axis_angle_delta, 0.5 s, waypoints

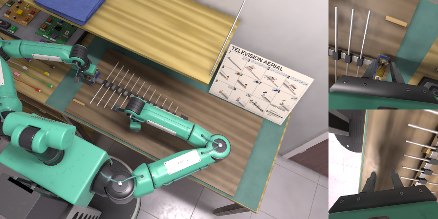R 374 -138 97, -1 0 -100, 92 40 -1, 40. L 486 212 93, 1 0 -100, -13 99 0, 40. Base. Camera 8 -413 1343, 37 15 -92, 45 -89 4

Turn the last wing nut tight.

right position: 0.0 0.0 0.0
left position: 0.0 -0.1 0.0; rotation: -0.01 0.01 1.00 63.3
base: 0.0 0.0 0.0
